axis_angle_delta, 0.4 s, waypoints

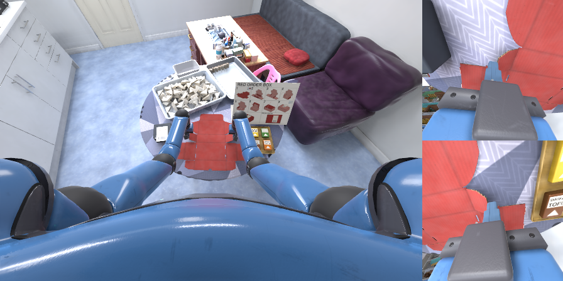R 572 -161 51, 1 -1 -100, -3 -100 1, 0. L 582 161 52, 0 1 -100, -2 -100 -1, 0. Base. Head 0 62. Camera 92 0 897, 47 0 -88, 0 -100 0

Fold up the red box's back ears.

right position: 0.1 4.1 0.4; rotation: 0.97 0.19 0.11 0.8; gripper: 0.0
left position: -0.1 -4.1 0.3; rotation: -0.93 0.25 -0.25 0.8; gripper: 0.0
base: 0.0 0.0 0.0
